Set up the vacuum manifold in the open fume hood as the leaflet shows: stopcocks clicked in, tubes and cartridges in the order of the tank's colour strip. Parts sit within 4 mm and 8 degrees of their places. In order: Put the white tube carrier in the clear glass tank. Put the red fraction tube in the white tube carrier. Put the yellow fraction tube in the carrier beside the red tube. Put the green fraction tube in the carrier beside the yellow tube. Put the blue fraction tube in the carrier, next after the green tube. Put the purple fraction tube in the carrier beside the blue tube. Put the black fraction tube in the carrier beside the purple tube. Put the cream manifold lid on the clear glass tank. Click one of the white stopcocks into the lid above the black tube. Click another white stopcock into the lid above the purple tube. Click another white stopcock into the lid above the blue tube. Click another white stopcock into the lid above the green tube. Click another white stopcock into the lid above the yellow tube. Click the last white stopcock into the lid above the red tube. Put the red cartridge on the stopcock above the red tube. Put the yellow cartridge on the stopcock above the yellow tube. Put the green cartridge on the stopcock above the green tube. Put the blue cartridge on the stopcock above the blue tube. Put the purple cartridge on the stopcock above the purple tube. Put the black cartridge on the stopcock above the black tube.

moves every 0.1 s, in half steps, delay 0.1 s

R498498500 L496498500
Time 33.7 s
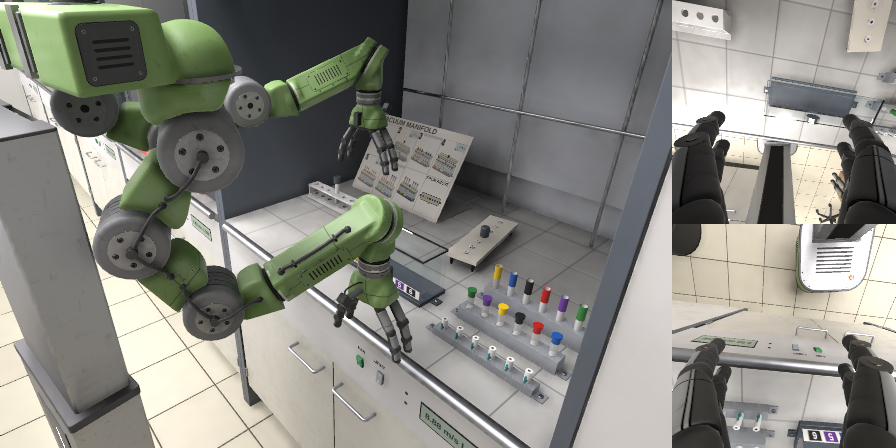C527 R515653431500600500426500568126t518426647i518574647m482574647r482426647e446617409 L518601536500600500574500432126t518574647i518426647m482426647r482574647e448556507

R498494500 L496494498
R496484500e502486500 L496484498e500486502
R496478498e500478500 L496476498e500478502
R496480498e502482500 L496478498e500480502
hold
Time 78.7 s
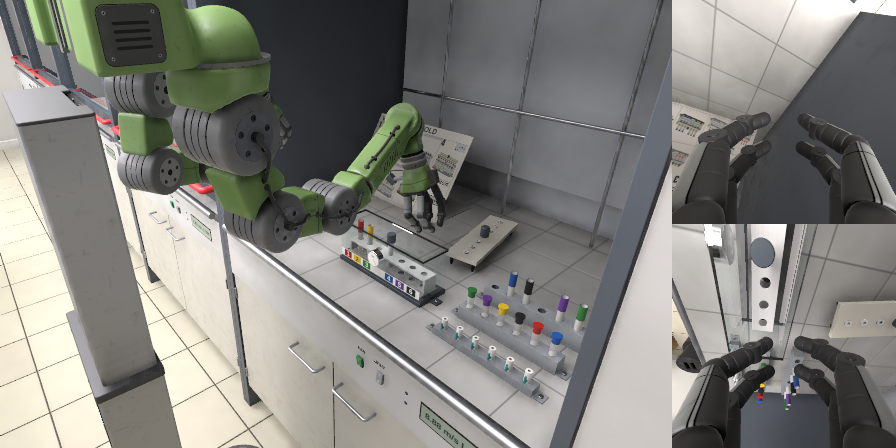C527 R557630502528594482562497578023t519481647i518519647m482519647r482481646e493597457 L450609606518591539408501540029t518522647i518477646m482478646r482522646e414598525

R582498432495484492500
R582500432495486492500
R582500432497486492500
R580500433497486492500
R580502435497486492500
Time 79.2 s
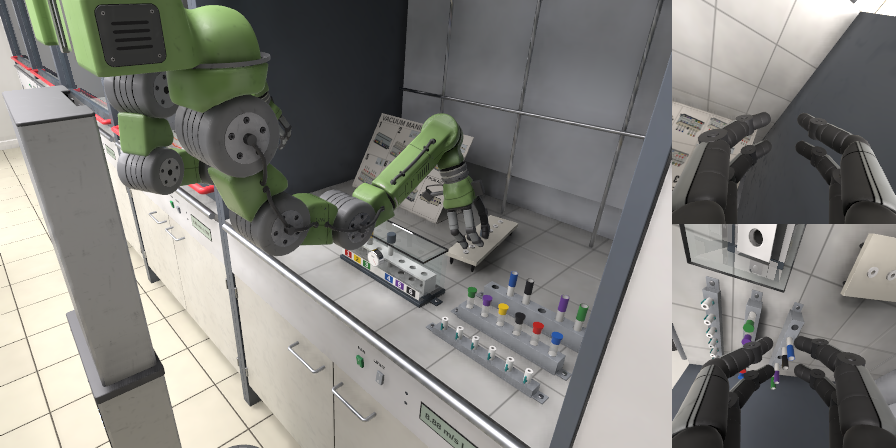C527 R580631484536592483551497586023t519481647i518519647m482520646r482480646e501600449 L450609606518591539408501540029t518522647i518477646m482478646r482522646e414598525

R580506435495486492500
R580508435495484492500
R580510435497484492500
R578514435497486492500
R578518435497486492500
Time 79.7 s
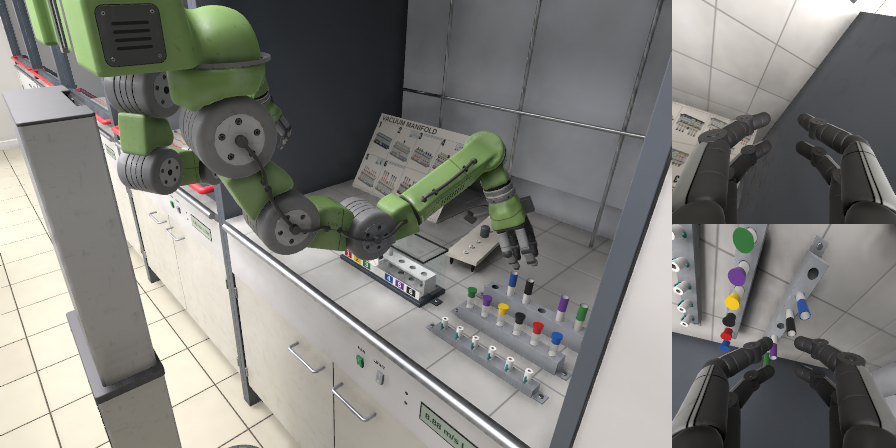C527 R603633466543589485538498593023t519481647i518519647m482520646r482480646e509600441 L450609605518591539408501540029t518522647i518477646m482478646r482522646e414598525

R579520437497484492500
R577520437497484492500
R575518439497486492500
R564516448497488494500
R545512462497490494500
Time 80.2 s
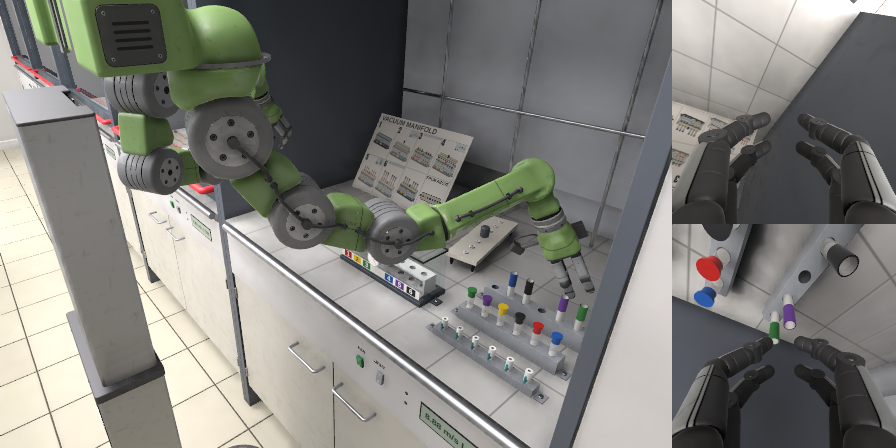C527 R624639449550586488525499597023t519481647i518519647m482520646r482480646e519597434 L450609605518591539408501540029t518522647i518477646m482478646r482522646e414598525

R526506478
R507500491
hold
hold
hold
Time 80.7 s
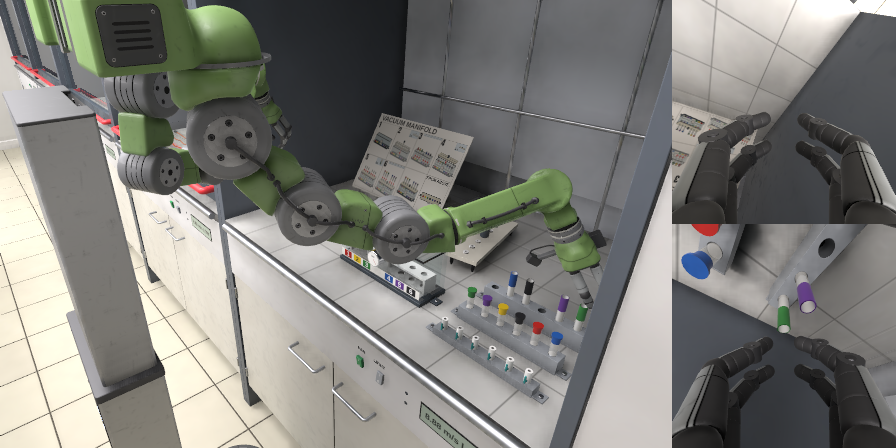C527 R629640445552585489522500598023t519481647i518519647m482520646r482480646e523595431 L450609605518591539408501540029t518522647i518477646m482478646r482522646e414598524

hold
R498500500
R496500502
hold
hold
